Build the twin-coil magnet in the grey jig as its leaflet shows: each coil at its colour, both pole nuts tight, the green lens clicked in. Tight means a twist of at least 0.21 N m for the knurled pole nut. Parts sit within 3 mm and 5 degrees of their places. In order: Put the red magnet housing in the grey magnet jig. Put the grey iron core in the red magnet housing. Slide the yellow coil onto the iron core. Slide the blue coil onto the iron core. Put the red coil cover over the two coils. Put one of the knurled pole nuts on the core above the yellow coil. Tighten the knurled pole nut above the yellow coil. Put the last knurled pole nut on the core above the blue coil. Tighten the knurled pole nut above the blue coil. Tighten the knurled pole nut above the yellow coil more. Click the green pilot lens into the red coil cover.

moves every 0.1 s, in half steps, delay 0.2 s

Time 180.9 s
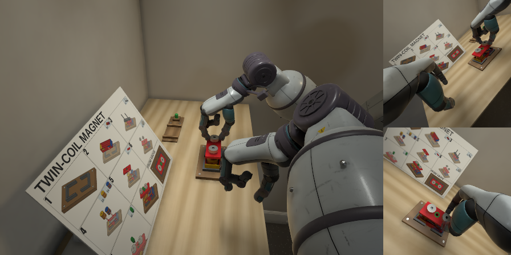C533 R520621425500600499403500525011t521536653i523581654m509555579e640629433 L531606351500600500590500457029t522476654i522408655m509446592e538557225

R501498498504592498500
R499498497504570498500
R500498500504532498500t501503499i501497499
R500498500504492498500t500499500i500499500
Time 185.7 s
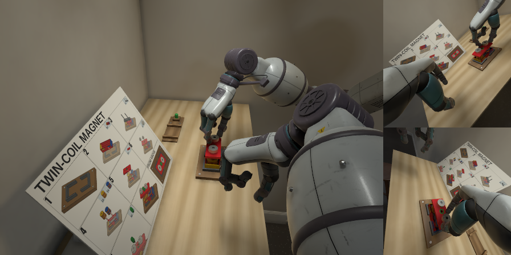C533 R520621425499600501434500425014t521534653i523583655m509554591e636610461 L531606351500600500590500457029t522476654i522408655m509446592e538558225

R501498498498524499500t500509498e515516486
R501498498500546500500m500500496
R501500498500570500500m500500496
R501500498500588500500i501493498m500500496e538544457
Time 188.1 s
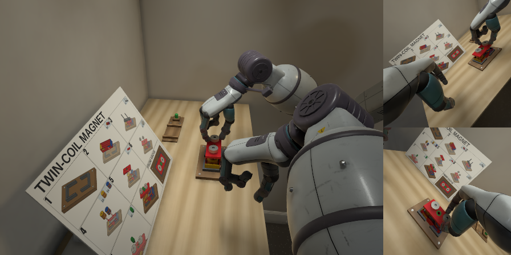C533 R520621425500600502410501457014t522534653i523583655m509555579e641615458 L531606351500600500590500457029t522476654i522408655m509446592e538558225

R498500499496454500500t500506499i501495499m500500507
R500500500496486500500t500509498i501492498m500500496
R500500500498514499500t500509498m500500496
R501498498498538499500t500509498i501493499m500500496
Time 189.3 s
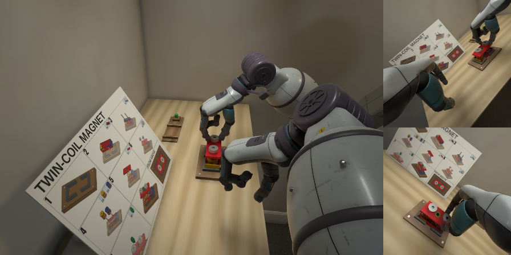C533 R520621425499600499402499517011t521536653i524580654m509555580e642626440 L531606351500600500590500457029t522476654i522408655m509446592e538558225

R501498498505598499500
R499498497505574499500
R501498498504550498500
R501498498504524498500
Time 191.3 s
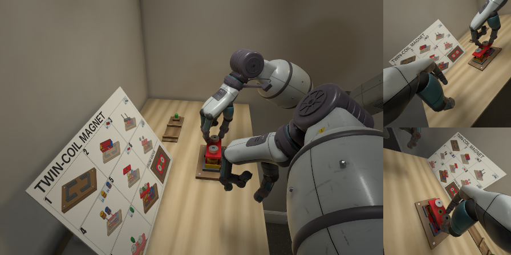C533 R520621425500600502426501433015t522533653i523584655m509554587e638610463 L531606351500600500590500457029t522476654i522408655m509446592e538558225

R500498500497498498500i500497500
R501498498498524499500t500501500i500501500e514514488
R501500498500546500500t500505499i500498499m500500498
R501500498500568500500t501509498i501494498m500499496
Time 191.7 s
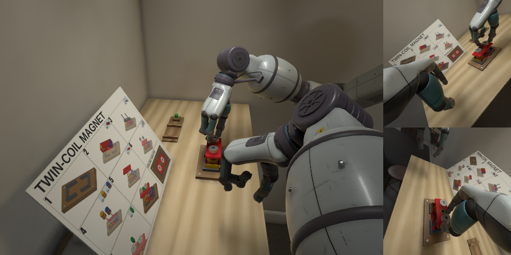C533 R520621425500600500438500422014t521533653i523582655m509554593e636609463 L531606351500600500590500457029t522476654i522408655m509446592e538558225

R503500499500588500500t501510498e540544461
R501500498502604501500i501494499m500500496
R501500498502614501500m500500496e508562416
R501498498503618502500m500500496
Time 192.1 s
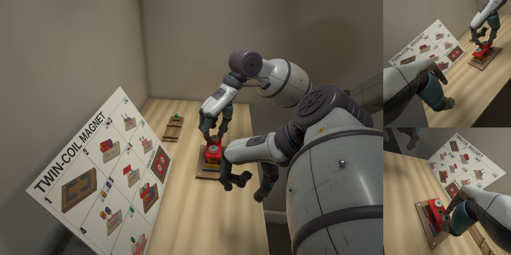C533 R520621425500600499406500465011t520536653i524581654m509554589e643618455 L531606351500600500590500457029t522476654i522408655m509446592e538558225

R501500498503620502500t503508499i500493499m500500496
R499498497504616500500m500500496
R499500497504610498500
R499500497504588498500t502508498m500500496
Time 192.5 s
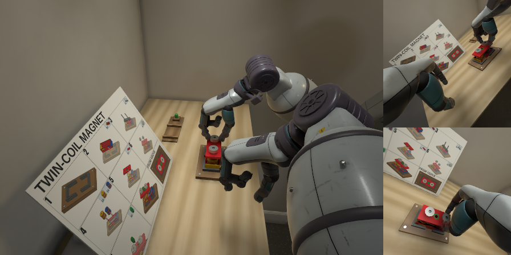C533 R520621425499600499412500547011t520536653i523581654m509554584e637629433 L531606351500600500590500457029t522476654i522408655m509446592e538558225

R499500497505562499500t502507498m500500498
R501500498505524499500t501503499i501497499m500501500
R500500500504486498500t500499500i500501500m500500502
R501500503501440498500e541492560
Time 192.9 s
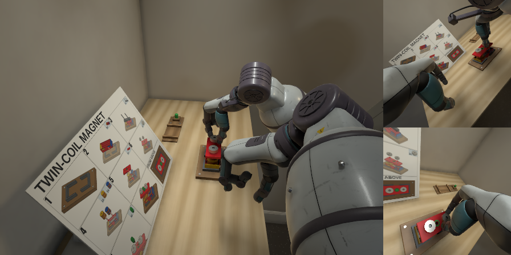C533 R520621425499600501450499587011t521536653i523581654m509554580e628631420 L531606351500600500590500457029t522476654i522408655m509446592e538558225

R501498503500404500500t500499500
R501498503500386500500t500499500i500501500
R499498502497380501500t500498500i500502500
R499498502496382502500t500498500
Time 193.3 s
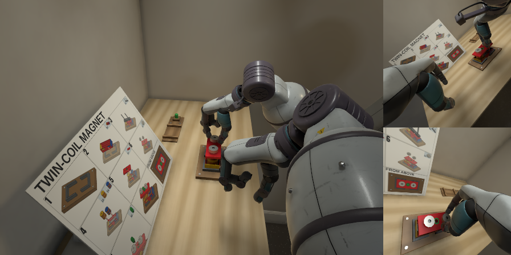C533 R520621425500600503415499553014t521534653i523583655m509554582e638627437 L531606351500600500590500457029t522476654i522408655m509446592e538558225

R499498502495384501500t500498500m500500501
R499500502496386500500t500498500m500500505
R499500502496386500500t501501500m500500511e472442565
R499500502493402500500t501503500i500497500
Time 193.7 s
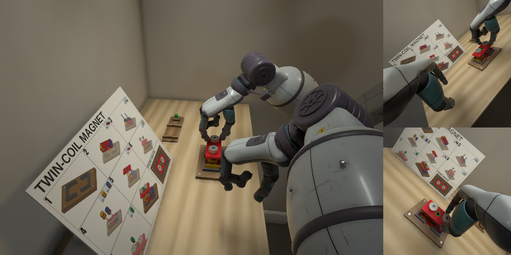C533 R520621425500600503404501471017t521532653i523584655m509554583e642615458 L531606351500600500590500457029t522476654i522408655m509446592e538558225

R497498501493428500500i500498500m500501505
R497498501496462500500t500506499i500495499m500501498
R500498500498492499500t499500500i500499500m499500500
R501500498498520499500t500501500
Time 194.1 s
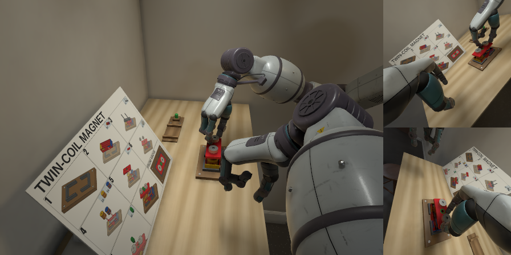C533 R520621425499600500439500420014t522534653i523583655m509554593e636608464 L531606351500600500590500457029t522476654i522408655m509446592e538558225

R501500498498542499500t500504499i500497499m499500500
R503500499500564500500t501508498i501493498m500500496e538530479
R500500500500586500500t501509498i501492498
R501500498500602500500m501500496e532552442
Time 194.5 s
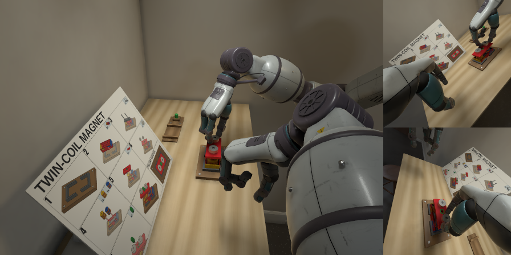C533 R520621425500600500426500433013t521534653i523581654m508554592e640611462 L531606351500600500590500457029t522476654i522408655m509446592e538558225

R501500498502612501500t502508498m501500496
R501500498503618502500m500500496e491562403
R501500498504620500500m500500496
R501498498504618500500
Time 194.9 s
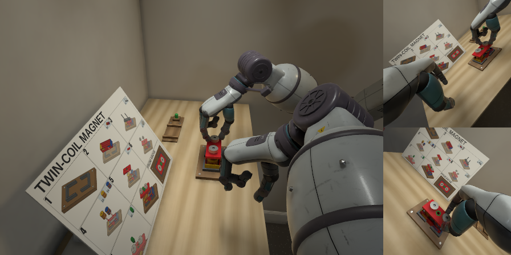C533 R520621425500600499400500502012t521535653i523581654m509554586e643622447 L531605351500600500590500457029t522476654i522408655m509446592e539557225

R501498498504612500500m500500496
R499498497503594499500
R499498497504568498500
R501498498504540498500m500501498
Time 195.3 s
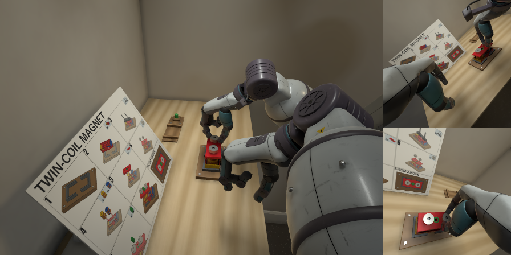C533 R520621425499600500433499574012t521535653i523581654m509554582e631630425 L531606351500600500590500457029t522476654i522408655m509446592e538558225

R501498498504518498500
hold
hold
R500498500501484498500t501505499i501495499
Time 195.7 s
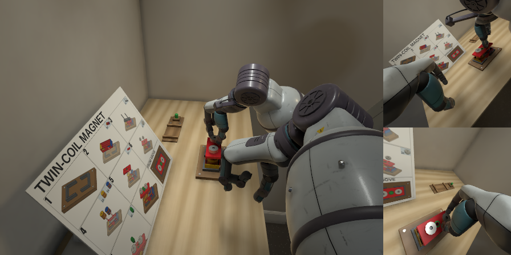C533 R520621425499600501454499589012t521536653i523581654m509555579e627630420 L531606351500600500590500457029t522476654i522408655m509446592e538557225

R499498502500464500500t500502500i500498500e526496539
R501498503500430500500t500499500i500501500
R501498503500400500500
R501498503499384502500t499499500i500501500e573464612
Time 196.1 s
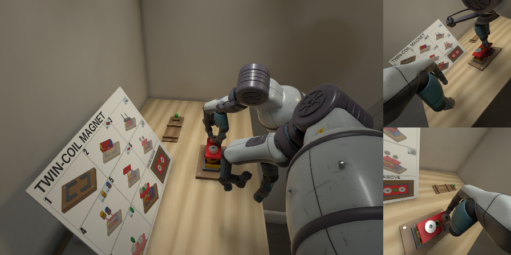C533 R520621424500600502439498579013t522535653i523581654m509555579e632629428 L531606351500600500590500457029t522476654i522408655m509446592e538558225

R501500503496380502500
R501500503495382501500
R499500502495384501500e518440595
R497498501495386501500
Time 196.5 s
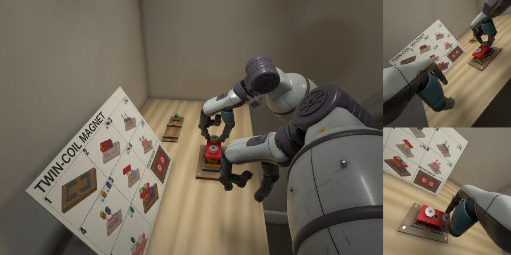C533 R520621425500600503400500508015t521534653i523583654m509555579e643620452 L531605351500600500590500457029t522476654i522408655m509446592e539557225

R497500501494388499500t501501500m500499510e468444558
R499498502494408499500m500499514
R499498502496436500500t501505499i501496499m500500510
R500500500496468500500t501508498i501493498m500501500
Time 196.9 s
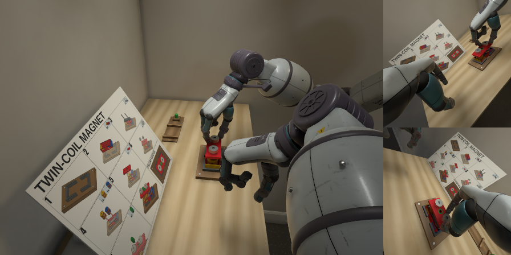C533 R520621425499600502426501433014t521534653i523583654m509554584e638608465 L531605351500600500590500457029t522476654i522408655m509446592e539557225

R500498500496498500500t500509498i501492498m500500496
R500498500498524499500m500500496
R500498500500546500500m500500496
R501500498500570500500m500500496e537532478
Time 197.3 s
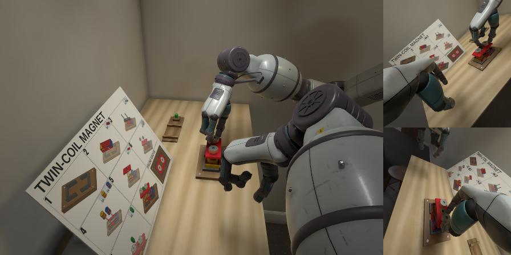C533 R520621425499600499438499422012t522536653i523582654m509555588e637607465 L531606351500600500590500457029t522476654i522408655m509446592e538557225

R501500498500588500500m500500496
R501500498502602501500t503508498m500500496e528554442
R501498498502610501500
R501500498502614501500m500501497
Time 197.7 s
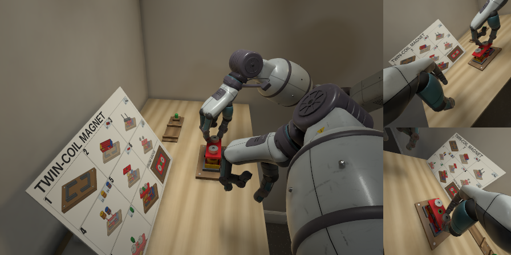C533 R520621425500600500406500465011t520536653i523581654m509555583e644615458 L531606351500600500590500457029t522476654i522408655m509446592e538558225

R501500498504618500500
R501498498504616500500
R499498497504610500500
R499498497504590498500
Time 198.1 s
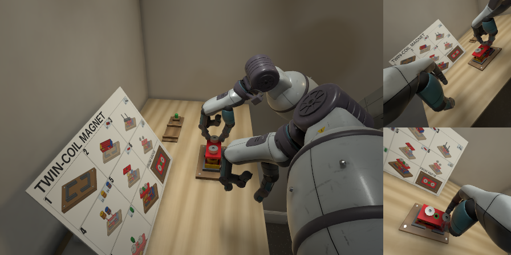C533 R521621425499600500411500546012t521536653i523581654m509556580e638627437 L531606351500600500590500457029t522476654i522408655m509446592e538558225

R499498497504566498500t501507499i500495499m500500499
R499498497504528498500t501503500i500498500
R501498498504490498500t501500500i501500500m500500501
R502498501503444499500t500499500i501500500m500500501
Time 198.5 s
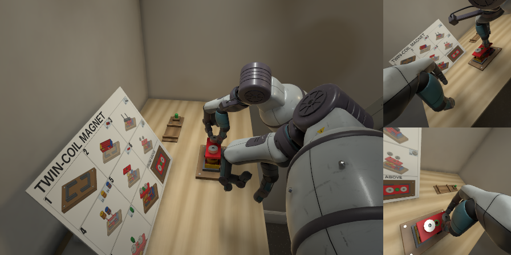C533 R520621425499600500450499587012t521536653i523581654m509556579e628630424 L531606351500600500590500457029t522476654i522408655m509446592e538557225

R501500503501406498500i500500499
R501500503500386500500e573468612
R499498502497380501500
R500500500497382501500
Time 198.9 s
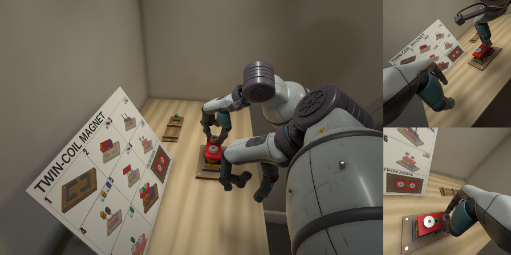C533 R520621425501600503416499555014t521535653i523583654m509556580e638626440 L531606351500600500590500457029t522476654i522408655m509446592e538558225

R499498502495384501500i500499500
R499500502493386500500e504438582
R499498502493386500500
R499500502495400501500t501502500i500501501m500499513e462454540
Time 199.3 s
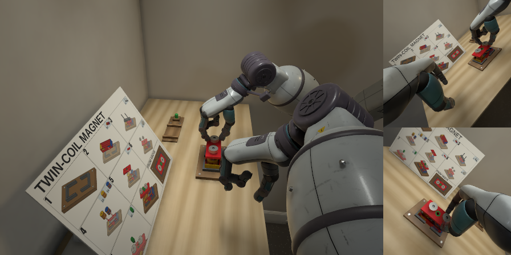C533 R520621425500600503404501473014t521535653i523583654m509556580e643613461 L531606351500600500590500457029t522476654i522408655m509446592e538558225

R498498503496426500500t501506499i500498500m500499510
R498500499496458500500t501509498i501494499m500500503
R498498499496490500500m500500496
R501500498498518499500t500508498i501493498
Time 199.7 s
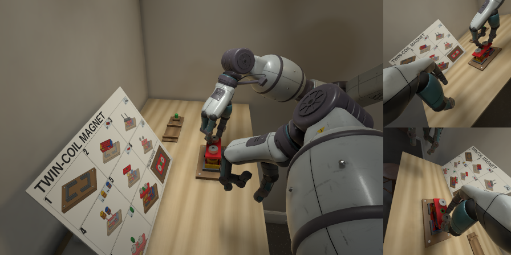C533 R520621425499600501439500421012t522536653i523583654m509554589e637606467 L531606351500600500590500457029t522476654i522408655m509446592e538558225

R501498498500540500500i501494499m500500496
R501500498500562500500m500500496
R501500498500582500500m500500496e539538467
R501500498500598500500m500500497
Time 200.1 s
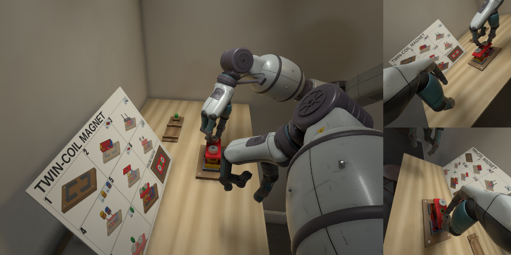C533 R520621425499600500426500433011t521537653i523582654m509555584e641608465 L531606351500600500590500457029t522476654i522408655m509446592e538558225

R501500498502608501500e515560429
R500500500502614501500t502508499m500501498
R500498500502618501500
R500498500504618500500
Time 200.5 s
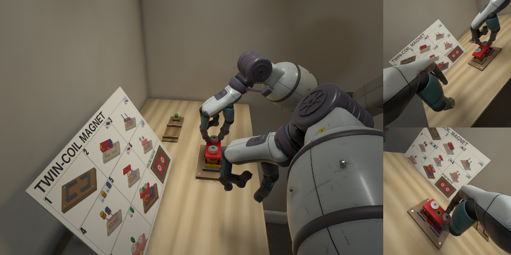C533 R521621425500600500400500498011t521538652i523583654m509555580e644620451 L531606351500600500590500457029t522476654i522408655m509446592e538558225

R500500500505612499500
R499500497505598499500
R499498497504574498500
R501498498504548498500
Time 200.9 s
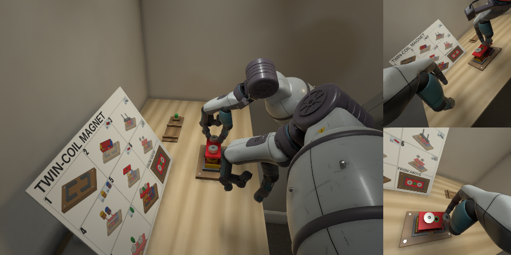C533 R520621425499600500430499572011t522538653i523583654m509556579e632629430 L531606351500600500590500457029t522476654i522408655m509446592e538558225

R502500501504522498500
Rt502509498i501491498
hold
hold
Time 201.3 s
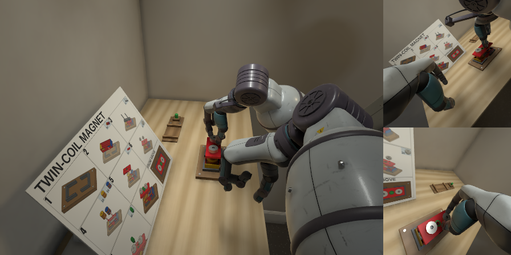C533 R520621425500600501454499589011t522538653i523583654m509556579e627629424 L531606351500600500590500457029t522476654i522408655m509446592e538558225

R499500502500486500500t500505499i500495499
R499500502500466500500t500501500i500499500
R501498503500430500500t499500500i500501500e554488570
R501498503500398500500t499499500
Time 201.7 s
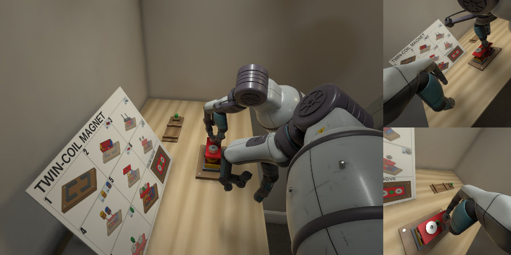C533 R520621425500600502448498585011t523538653i523583654m509556579e629629427 L531606351500600500590500457029t522476654i522408655m509446592e538558225

R502500504497382501500i500501500
R501500503496378502500t500499500i500501500
R499498502496380502500i500502500
R498498499495384501500t500499500
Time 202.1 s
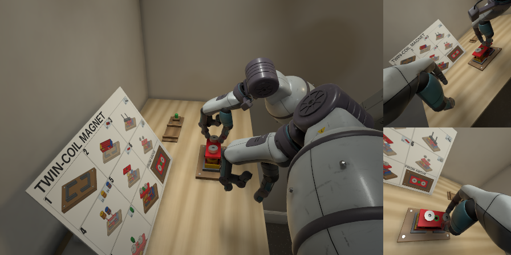C533 R521621425501600503404500529014t522536654i523585655m509556579e642621449 L531605351500600500590500457029t522476654i522408655m509446592e539558225

R498498499493386500500i500501500e494438576
R499500502493390500500t499500499i499500500m500499507
R497500501495408501500i500497500m499499514
R497498501496432500500t499500500i500496500
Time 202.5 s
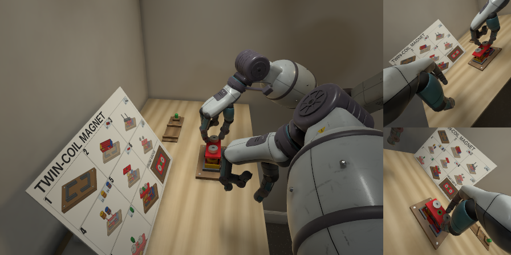C533 R521621425500600502415501448016t522534654i523586655m509555579e641608466 L531606351500600500590500457029t522476654i522408655m509446592e538558225

R498498499496464500500t499499500i500496500
R500498500496494500500i500496500
R501500498498522499500t500503499i500498499
R500500500500544500500t501507499i501496499m500500497e528520489
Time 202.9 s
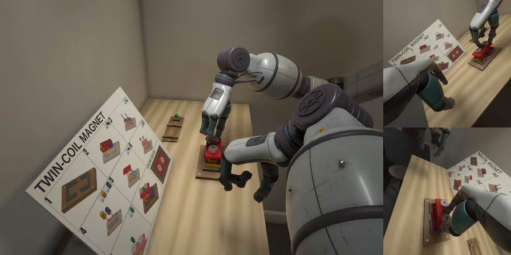C533 R520621425499600500442499419015t521533653i523582655m508554592e637604468 L531606351500600500590500457029t522476654i522408655m509446592e538558225

R500500500500568500500t501510498i501493498m500499496
R503500499500586500500m500500496e541542467
R503498499502600501500m500500496
R501500498502610501500i501493498m500500496e512560430
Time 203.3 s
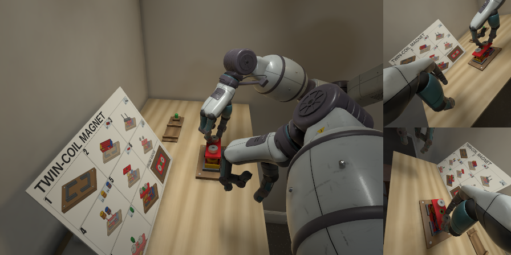C533 R520621425500600500416500446011t521536653i523581654m508554589e643610464 L531606351500600500590500457029t522476654i522408655m509446592e538558225

R501500498502616501500m500500496
R501498498502618501500m500500496
R501498498504616500500
R501498498505610499500m500500496
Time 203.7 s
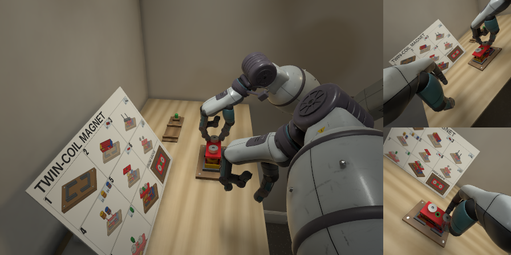C533 R520621425500600499403500523011t520536653i524581654m508554585e642622447 L531606351500600500590500457029t522476654i522408655m509446592e538558225

R501498498504592498500
R499498497504568498500
Rt501504499i500497499
R500498500504494498500t501500500i501500500m500500502
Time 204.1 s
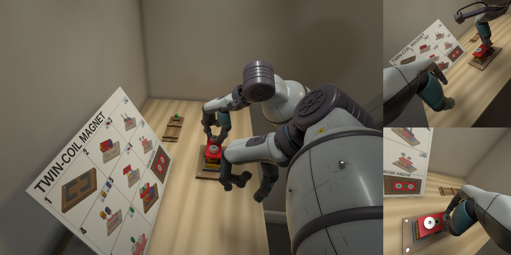C533 R520621425499600500442499582011t521536653i524581654m508554580e629628428 L531606351500600500590500457029t522476654i522408655m509446592e538558225

R502498501503448499500t500499500i500501500
R501498503503410499500t500499500e566478589
R501498503500388500500
R501498503497380501500
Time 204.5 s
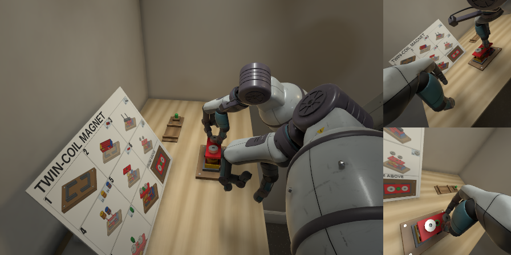C533 R520621425500600502430498571014t521534653i524582654m508554582e635626437 L531606351500600500590500457029t522476654i522408655m509446592e538558225

R500500500497380501500
R500500500495382501500
R499498502495386501500e504436582
R499498502495390501500
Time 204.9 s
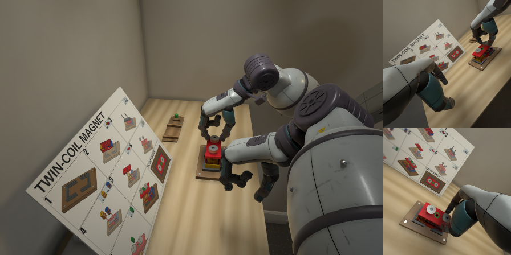C533 R521621425500600503400500494014t521534653i523583654m508554582e644614460 L531606351500600500590500457029t522476654i522408655m509446592e539557225

R497500501494400499500t500502500i499501501m500500511e461454537
R496498502494422499500t501506499i500498500m500500508
R498498499496450500500t501509498i500493499m500500502
R501500498497482501500t501509498i501493498m500500496
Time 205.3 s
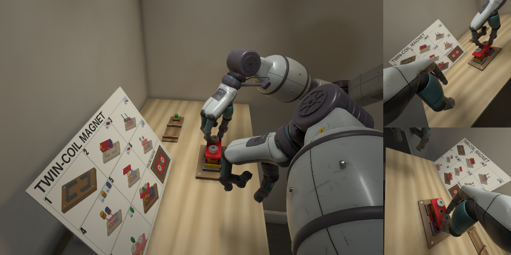C533 R520621425499600501431500427014t521534653i523583655m508554588e638604469 L531605351500600500590500457029t522476654i522408655m509446592e539557225

R501500498498512499500t501509498i501493498
R500500500498536499500t500506499i500496499m500500496
R500500500500558500500t500503500i500499500m500500496
R500500500500580500500t501504500i500498500e541534478
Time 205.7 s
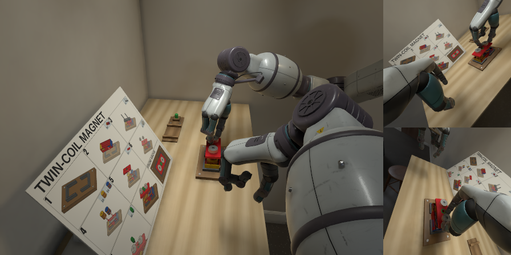C533 R520621425500600500436500423011t521536653i523581654m509554586e639604469 L531606351500600500590500457029t522476654i522408655m509446592e539557225

R501500498500594500500t501505499i501496499m500501498
R501500498502602501500t501506499i501494499m500501498e520558440
R500500500503608502500t501507498m500501498
R500500500503614502500t501508498i501493498m500501498
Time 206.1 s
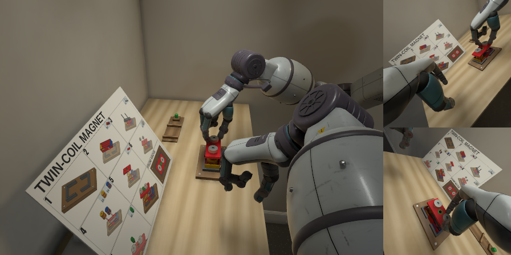C533 R521621425500600500404500472011t521537653i523583654m509555582e645613461 L531606351500600500590500457029t522476654i522408655m509446592e539557225

R500500500503616499500i501492498m500501498
R501500498503614499500t501509498
R501498498505604499500
R501498498505580499500
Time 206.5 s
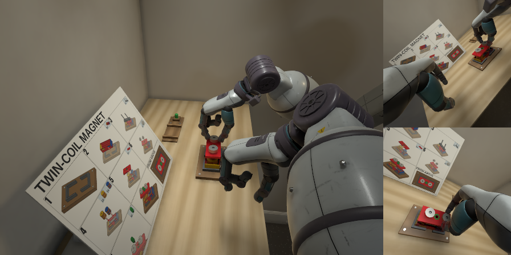C533 R520621425499600499414500552012t521537653i524582654m509556579e637625440 L531606351500600500590500457029t522476654i522408655m509446592e538557225

R501498498504556498500
R502500501504530498500
hold
hold
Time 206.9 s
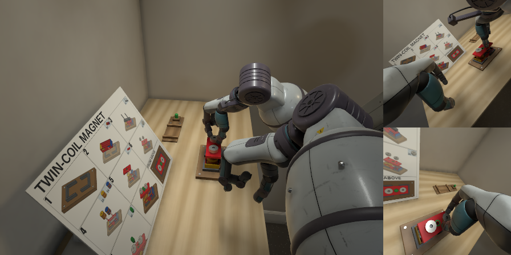C533 R520621425499600501452499588012t521537653i524582654m509556579e628628428 L531606351500600500590500457029t522476654i522408655m509446592e538557225

hold
R502498501501484498500t502506499i500495499
R501498503501464498500t500502500i500498500
R501498503500428500500t500499500i500501500e553484571
